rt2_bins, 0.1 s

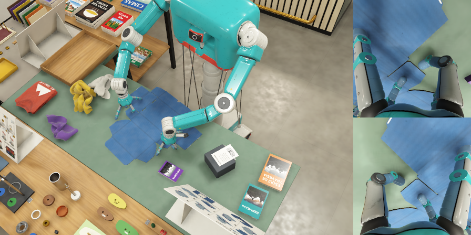R 526 -183 2, 0 11 -99, -1 99 11, 39, tips 0 -27 111, 97 0 108, 0 25 111, -96 0 108. L 521 158 2, 1 -13 -99, -2 99 -14, 36, tips 0 24 110, 96 0 109, 0 -25 111, -90 0 114. Base. Camera 994 894 1501, -34 -46 -82, -72 69 -8

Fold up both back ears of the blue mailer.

0 129 132 128 128 128 128 179 128 129 128 128 128 128 128 128 128 128 128 128 128 124 128 128 128 128 179 128 128 128 128 128 128 128 128 128 128 128 128 128 128 128
